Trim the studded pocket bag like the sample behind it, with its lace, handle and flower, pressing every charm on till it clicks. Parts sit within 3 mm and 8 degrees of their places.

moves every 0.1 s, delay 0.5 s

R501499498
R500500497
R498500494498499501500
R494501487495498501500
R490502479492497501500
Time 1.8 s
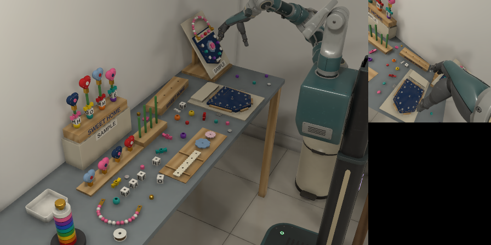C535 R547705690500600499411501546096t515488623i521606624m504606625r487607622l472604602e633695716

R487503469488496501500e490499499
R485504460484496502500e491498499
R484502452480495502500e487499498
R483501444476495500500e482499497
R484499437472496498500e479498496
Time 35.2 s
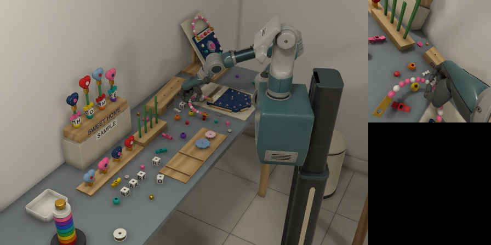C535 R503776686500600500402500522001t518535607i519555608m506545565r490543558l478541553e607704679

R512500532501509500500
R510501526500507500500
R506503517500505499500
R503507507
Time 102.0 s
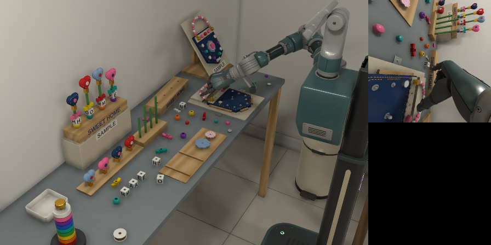C535 R530770696470577557411500454072t515488623i515606624m506544574r490540566l479539559e637712717

Rt500509490i500496492
Rt500503494i500498495
Rt499503493
Rt500503499i500497500
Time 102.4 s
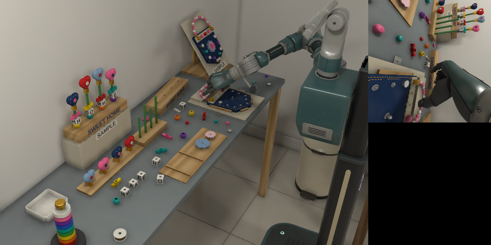C535 R530770696470577557411500454055t515498624i516593625m506544574r490540566l479539559e637712717

Rt500508498i501493499m500500497r500500498l500501498
Rt501504494i501496494m500500501r499500500l500501500
Rt501508492i501493493m500500501r500500501l500500501
Rt500502499i500499499m500500501r500500501l500500501
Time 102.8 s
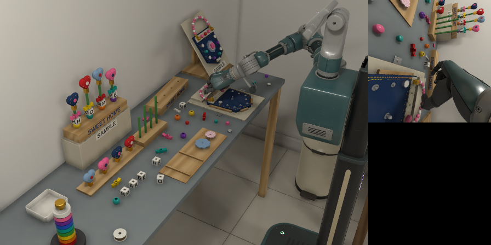C535 R530770696470577557411500454038t515510616i515583615m506544574r490540566l479539559e637712717

Rt501513495i502488495m500500497r500500498l501500498
Rt500501498i500498499m499500500r500499500l501500500
Rt500497498i500500499m500500501r500500501
R500501499496500498500t501498500i500498501
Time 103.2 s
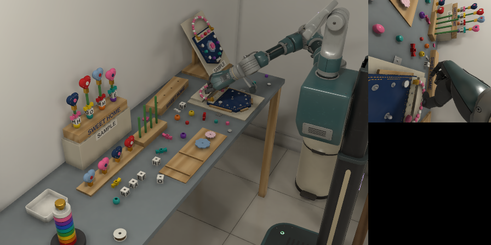C535 R530770696470577557411500454028t515516612i516576612m506544573r490541565l478539558e637712717

R499504501489500494500
R498506503484500491500t501504500e498490501
R498506503483500491500t500504500i500496500
R498506502483500491500t500504500i500496500
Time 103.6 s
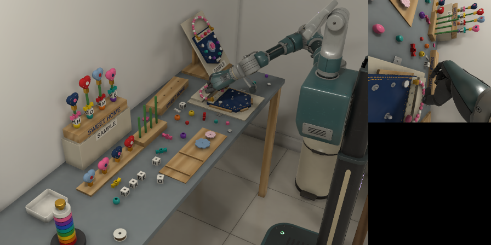C535 R530770696470577557411500454015t516526606i517568606m506543573r490540565l479539558e637712717

R498507502483500491500t500504500i500496500
R498506503483500491500t500503500i500496500
R498507503483500490500t500503500i500496500
R499508502483500490500t500503500i500495500
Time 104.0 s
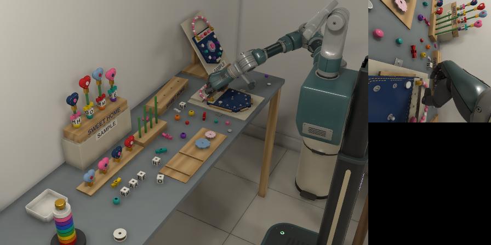C535 R529772696476586545411500454016t517524606i517566607m506543574r490540566l479539559e636710717

R498509501483500491500t500504500
R499509501488500494500t500504500
R500508499494500497500t500504500i500499500
R501508498t500503500
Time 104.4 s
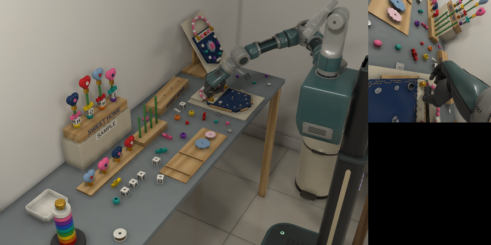C535 R529775697487597523411499454009t517528606i518562607m506543574r490540566l479539559e634708717

R501511498
R501515499t501502498i501496498m500500499r500500499l500500499
R502519499t501502499m500500498r500500498l500500498
R502520499i500496500m500500497r500500497
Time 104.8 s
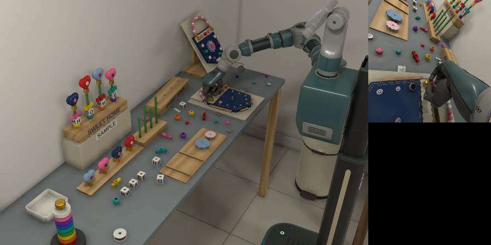C535 R528779698499600500411499454002t517533606i518557608m506543574r490540566l479539559e629711717

Re499502500
Rl500500499
hold
hold
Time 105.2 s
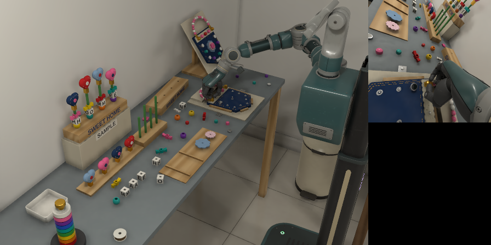C535 R528781698499600498411498454001t517534605i519557606m506544574r490540566l479539559e628712717

R502512499t500501500i500498500
R502503499t500499500i500499500
R500495496i500501500
R496487491t500498500i500502500
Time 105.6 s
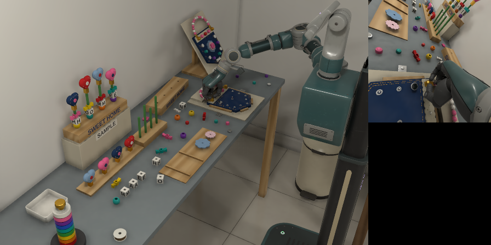C535 R528781698498600499411497454001t517535604i519558605m506544571r490540563l479539557e628712717

R488484480t500497501i499504501l500500501
R480488469t500496501i499505501m500500502r500500502
R474494461t500496502i499505502l500500502e469494494
R471497459501499500500m500500502r500500502e463494491
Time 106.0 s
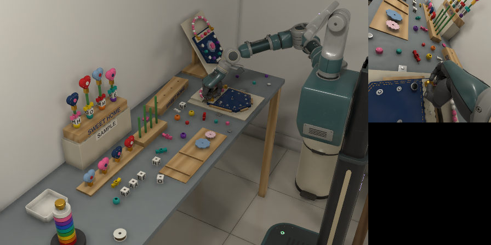C535 R528781698499600498411499454001t517535604i519558605m506544571r490540563l479539557e628712717

R470499459m500500502e463494489
R471500459e463497487
R472501461e463499485
R475504464e468499485
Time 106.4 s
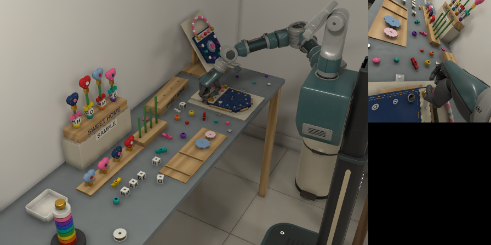C535 R523777691500600499411499454006t517531605i518562606m506543571r490540564l478539558e623710716

R480507470e473501486
R484509476
R490511485
R496512492
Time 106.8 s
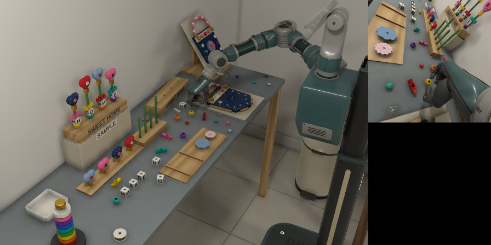C535 R510776674500600499412500453011t517529606i518565607m506543574r490540566l478539559e607707712

R499508497
hold
hold
hold
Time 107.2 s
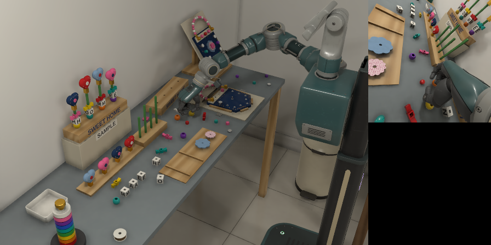C535 R500779662500600499412500453011t517529606i518565607m506543574r490540566l478539559e594707706

hold
R501500499
hold
hold
